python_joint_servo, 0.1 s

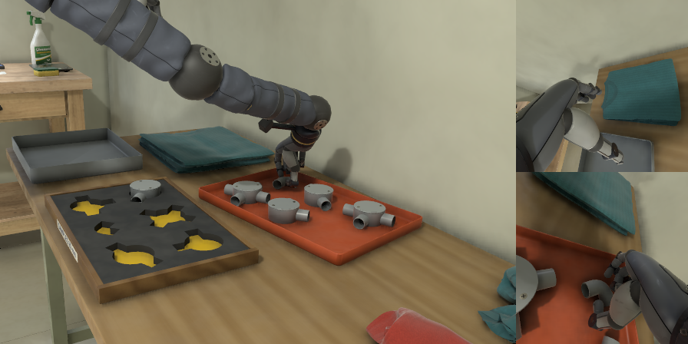R joints 42 38 -24 32 85 -63 -81, 592 -461 13, 0 0 -100, 71 70 0, 26, tips 16 19 107, 16 76 108, 6 44 74, -10 40 66, -21 39 60. L joints 86 3 -79 91 49 -97 81, 541 -95 336, 0 0 -100, -100 0 0, 96, tips 15 12 123, 21 -106 124, 4 -106 125, -13 -107 122, -28 -104 102. Torso joints 813. Base. Camera -498 -926 433, 85 42 -32, 45 -89 4
right.servo_j([0.729, 0.666, -0.421, 0.552, 1.477, -1.096, -1.418])
right.gripper.move(0.026)
right.move_thumb(0.016, 0.019, 0.107)
right.move_index(0.016, 0.076, 0.108)
right.move_middle(0.006, 0.044, 0.074)
right.move_ring(-0.010, 0.040, 0.066)
right.move_little(-0.021, 0.039, 0.060)
left.servo_j([1.498, 0.052, -1.372, 1.584, 0.848, -1.696, 1.410])
left.gripper.move(0.096)
left.move_thumb(0.015, 0.012, 0.123)
left.move_index(0.021, -0.106, 0.124)
left.move_middle(0.004, -0.106, 0.125)
left.move_ring(-0.013, -0.107, 0.122)
left.move_little(-0.028, -0.104, 0.102)
torso.move(0.813)
base.move(0.000, 0.000, 0.000)

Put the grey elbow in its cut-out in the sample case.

right.servo_j([0.727, 0.667, -0.422, 0.556, 1.476, -1.094, -1.415])
right.gripper.move(0.020)
right.move_thumb(0.017, 0.024, 0.106)
right.move_index(0.017, 0.070, 0.106)
right.move_middle(0.006, 0.044, 0.072)
right.move_ring(-0.010, 0.040, 0.064)
right.move_little(-0.021, 0.040, 0.058)
